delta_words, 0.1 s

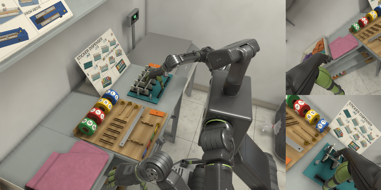R 72 919 1082, -1 100 0, -94 0 34, 96, tips 15 -9 124, 23 102 126, 7 103 125, -10 40 66, -21 39 59. L -48 772 378, 1 100 0, 95 -1 -31, 96, tips 15 12 123, 21 -106 124, 4 -106 125, -13 -107 122, -28 -104 102. Base. Camera 1792, 0 68 73, 100 0 0

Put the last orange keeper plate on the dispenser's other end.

R left 1 down 3 near 53 ccw 1t500500500i501500500m500500500r500500499l500500500 L right 0 B500500500
